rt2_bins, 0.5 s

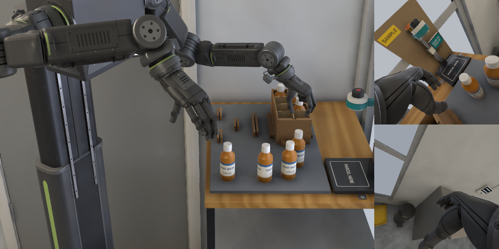R 524 -215 469, 0 0 -100, 100 0 0, 81, tips 13 -10 103, 18 89 104, 3 90 105, -11 90 102, -24 88 86. L 457 463 171, 2 0 -100, -97 -25 -2, 34, tips 12 -16 104, 20 -63 105, 6 -62 105, -8 -34 55, -18 -33 50. Base. Camera 1107 -1042 1044, -51 70 -49, 82 57 -3

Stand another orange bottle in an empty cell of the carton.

0 128 127 128 128 128 128 0 128 128 128 128 128 128 128 128 128 128 128 128 128 128 128 144 95 121 129 128 125 148 128 128 128 128 128 128 128 128 128 128 128 128 128 128 128 128 128 128
